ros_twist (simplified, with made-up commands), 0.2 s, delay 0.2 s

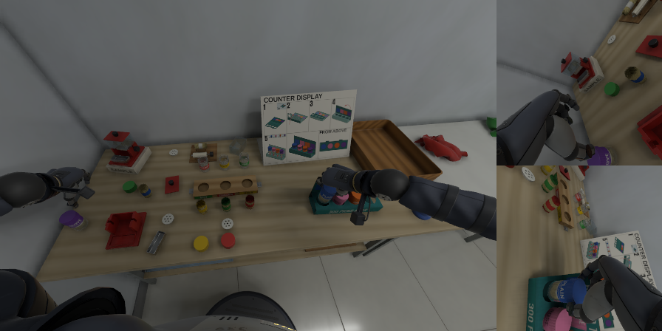R 520 -212 120, 33 -19 -92, 49 87 0, 27, tips 15 17 124, 15 73 125, 6 45 63, -10 43 56, -22 42 51. L 366 586 152, -3 34 -94, -97 -24 -5, 47, tips 15 -4 124, 15 -89 125, 6 -43 74, -10 -40 66, -22 -39 59. Base. Camera 127 12 658, 64 10 -76, 15 -99 0

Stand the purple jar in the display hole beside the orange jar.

right_twist: {linear: {x: 0.000, y: 0.000, z: 0.000}, angular: {x: 0.00, y: 0.00, z: 0.00}}
right_gripper: {position: 0.013}
right_thumb: {thumb_x: 0.000, thumb_y: 0.000, thumb_z: 0.000}
right_index: {index_x: 0.003, index_y: -0.005, index_z: -0.001}
right_middle: {middle_x: 0.000, middle_y: 0.000, middle_z: 0.000}
right_ring: {ring_x: 0.000, ring_y: 0.000, ring_z: 0.000}
right_little: {little_x: 0.000, little_y: 0.000, little_z: 0.000}
left_twist: {linear: {x: -0.090, y: 0.145, z: -0.130}, angular: {x: 0.03, y: 0.05, z: -0.06}}
left_gripper: {position: 0.047}
left_thumb: {thumb_x: 0.000, thumb_y: 0.000, thumb_z: 0.000}
left_index: {index_x: 0.000, index_y: 0.000, index_z: 0.000}
left_middle: {middle_x: 0.000, middle_y: 0.000, middle_z: 0.000}
left_ring: {ring_x: 0.000, ring_y: 0.000, ring_z: 0.000}
left_little: {little_x: 0.000, little_y: 0.000, little_z: 0.000}
cmd_vel: {linear: {x: 0.000, y: 0.000}, angular: {z: 0.00}}
